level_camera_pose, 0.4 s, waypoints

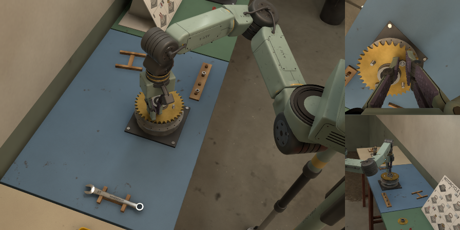R 13 793 634, 0 100 0, -91 0 -41, 13. Base. Camera 903, 6 79 61, 100 -8 0
R503698408500600500409500459013 B500500500

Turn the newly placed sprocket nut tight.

R502698408500600500409500542008
